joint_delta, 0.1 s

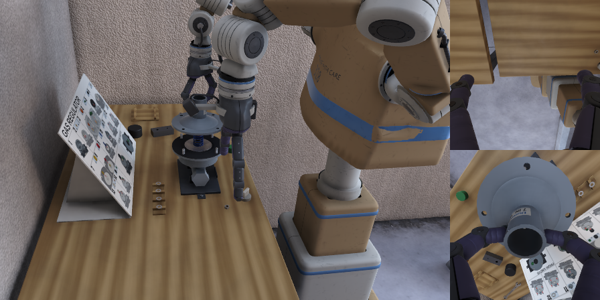R joints 120 15 -115 96 -71 26 126, 403 -164 247, 0 0 -100, 73 68 0, 36, tips 0 -26 130, 0 26 130. L joints 137 31 -127 99 -75 36 -120, 398 295 321, 0 0 -100, 0 -100 0, 126, tips 0 75 146, 0 -74 147. Torso joints 550. Base. Camera 531 902 714, -17 -85 -49, -98 16 5

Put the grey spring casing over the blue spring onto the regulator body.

R477494492499506477504485t500517492i500475487 B500500500
